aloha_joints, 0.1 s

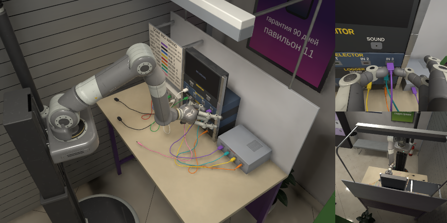R joints 8 53 10 118 13 -72 101, 753 40 222, 94 11 -32, 13 -99 3, 12, tips 0 -19 157, 30 95 177, 0 16 161, -30 94 176. Torso joints 953. Camera 147 -994 1338, 25 68 -69, 94 -35 0
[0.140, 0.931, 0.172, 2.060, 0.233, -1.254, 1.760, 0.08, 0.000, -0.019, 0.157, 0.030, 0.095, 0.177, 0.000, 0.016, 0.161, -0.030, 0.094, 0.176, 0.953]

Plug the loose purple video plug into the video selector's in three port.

[0.132, 0.940, 0.171, 2.029, 0.231, -1.229, 1.752, 0.00, 0.000, -0.008, 0.151, 0.030, 0.094, 0.177, 0.000, -0.004, 0.149, -0.030, 0.094, 0.176, 0.953]
